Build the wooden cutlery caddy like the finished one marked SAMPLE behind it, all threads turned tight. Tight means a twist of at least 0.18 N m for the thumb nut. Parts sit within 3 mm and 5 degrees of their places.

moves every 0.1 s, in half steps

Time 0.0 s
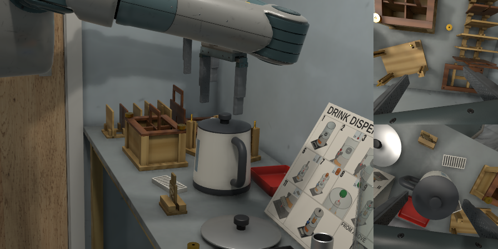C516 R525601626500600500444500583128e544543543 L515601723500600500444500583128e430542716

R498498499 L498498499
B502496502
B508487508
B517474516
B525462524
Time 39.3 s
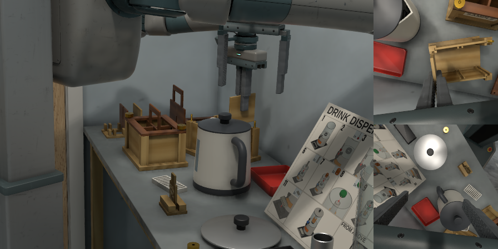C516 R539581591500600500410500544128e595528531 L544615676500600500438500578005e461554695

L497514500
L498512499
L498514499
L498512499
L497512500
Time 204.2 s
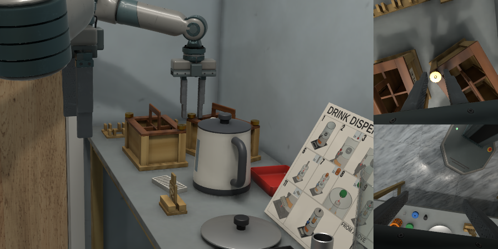C516 R454580506500600500467500594128e452528422 L509627698500600499595500530037e425542702

L497498498500366500500
L497496498500366500500
L497496498500368500500
L500496497500368500500e506506495
L500498497500368500500
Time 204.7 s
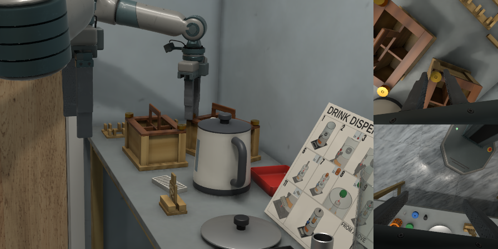C516 R454580506500600500467500594128e452528422 L509627698501600500528500596037e424543702

L498498499500368500500
L498498499500366500500e505502496
L498496499500366500500
L498496499500366500500
L497496498500368500500
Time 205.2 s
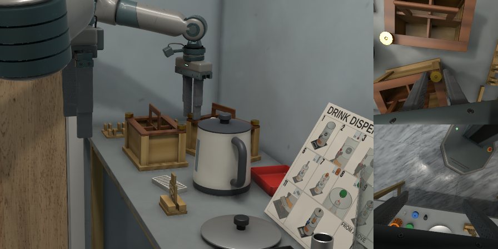C516 R454581506500600500467500594128e452528422 L509627698500600500436500577037e424543702

L497498498500368500500
L497498498500368500500
L497498498500368500500e506504495
L498496499500366500500
L498496499500366500500
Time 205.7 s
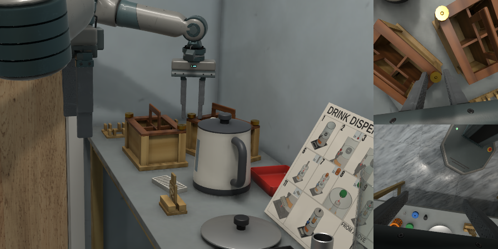C516 R454580506500600500467500594128e452528422 L509627698500600500400500490037e424545701

L498496499500366500500
L497496498500368500500
L497496498501376498500e504502498
L497498498500412500500
L498496499501452498500
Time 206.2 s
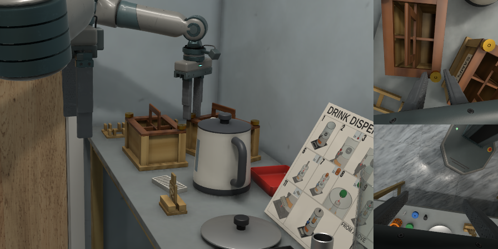C516 R454581506500600500467500594128e452528422 L509627698500600500441500419037e424545701

hold
hold
L497498498500500500500
hold
L497498498500510500463
L498498499500526500500
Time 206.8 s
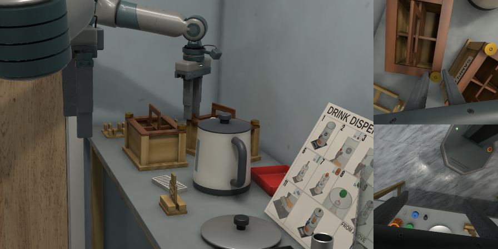C516 R454580506500600500467500594128e452528422 L509627698500600500444500417025e424545701

L500496497500556500500
L500498497500590500500
L500498497500616500500
L500498497500630500500
L498498499500634500500e507494497
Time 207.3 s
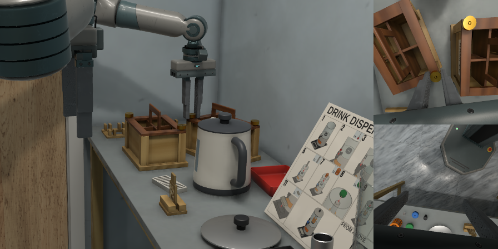C516 R454580506500600500467500594128e452528422 L509627698500600500406500467024e424545701

L498498499500634500500
L498498499500634500500
L498498499500634500500
L500498497500636500500
L500498497500636500500e507494497
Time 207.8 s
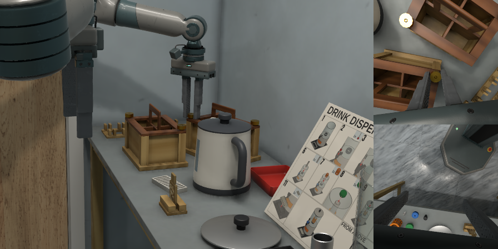C516 R454581506500600500467500594128e452528422 L509627698500600500420500560024e424544701

L500498497500634500500
L500498497500634500500
L500498497500634500500
L500498497500636500500
L500498497500636500500
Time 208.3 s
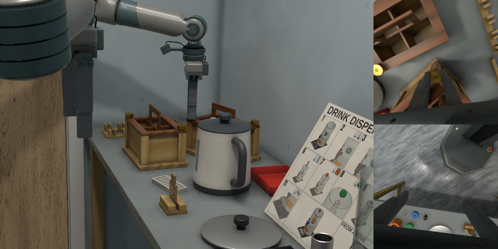C516 R454580506500600500467500594128e452528422 L509627698500600500507500600024e425543702

L500498497500634500500e505494496
L500498497500634500500
L500498497500634500500
L498498499500636500500
L500498497500636500500
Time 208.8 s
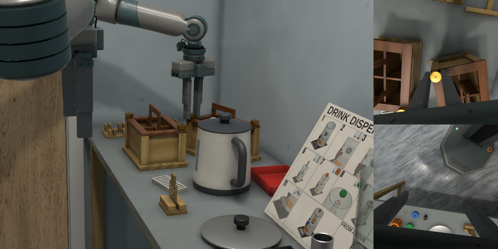C516 R454580506500600500467500594128e452528422 L509627698500600500587500549024e425542701

L498498499500612500500
L500498497498568499500
hold
hold
L500498497500502500500
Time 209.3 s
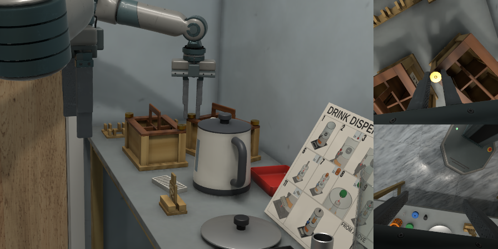C516 R454580506500600500467500594128e452528422 L509627698500600499600500502024e425542701

hold
hold
L498498499500512500500
L498500499500526500500e508498496
L498500499500536500500
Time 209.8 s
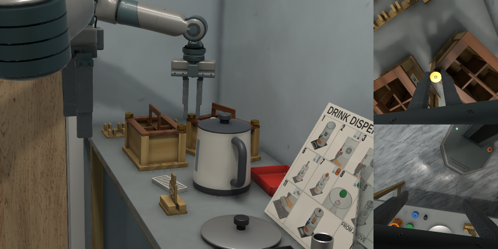C516 R454580506500600500467500594128e452528422 L509627698500600499600500492024e425542701

L498500499500540500500
L500502497500540500500
L500502497500542500500
L498502499501542498500
L498502499501540498500
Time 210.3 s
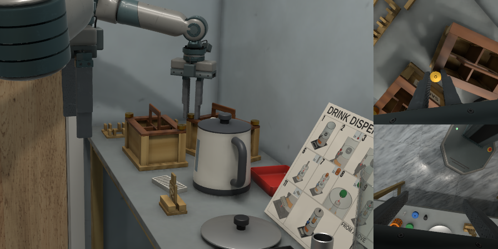C516 R454580506500600500467500594128e452528422 L508627698499600500593500463023e426542701

L498502499501532498500
L498502499500524500500
L498502499500518500500
L498498499500496500500
hold
